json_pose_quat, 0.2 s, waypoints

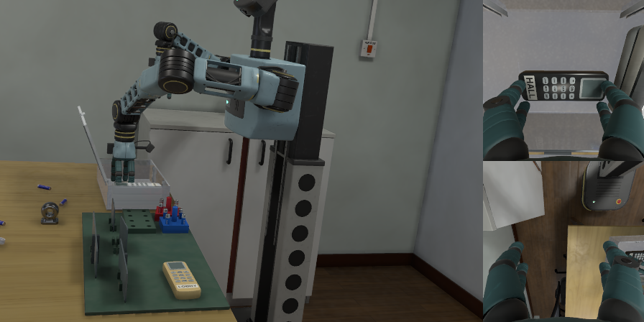R 272 -420 272, 0 0 -100, 0 100 0, 112, tips 19 -66 131, 19 66 131, -19 66 131, -19 -66 131. L 438 -33 36, 0 0 -100, -3 100 0, 108, tips 19 62 131, 19 -63 131, -19 -62 131, -19 62 131. Base. Camera 623 1634 525, -31 -92 -23, -95 29 10
{"right": {"position": [0.272, -0.420, 0.272], "rotation": [0.001, 0.000, -1.000, 0.000], "gripper": 0.112, "thumb": [0.019, -0.066, 0.131], "index": [0.019, 0.066, 0.131], "middle": [-0.019, 0.066, 0.131], "ring": [-0.019, -0.066, 0.131]}, "left": {"position": [0.438, -0.033, 0.036], "rotation": [0.001, 0.016, -1.000, 0.000], "gripper": 0.108, "thumb": [0.019, 0.062, 0.131], "index": [0.019, -0.063, 0.131], "middle": [-0.019, -0.062, 0.131], "ring": [-0.019, 0.062, 0.131]}, "base": [0.000, 0.000, 0.000]}

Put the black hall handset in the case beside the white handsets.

{"left": {"position": [0.454, -0.032, 0.035], "rotation": [-0.003, 0.012, -1.000, 0.001], "gripper": 0.107, "index": [0.019, -0.062, 0.132]}}
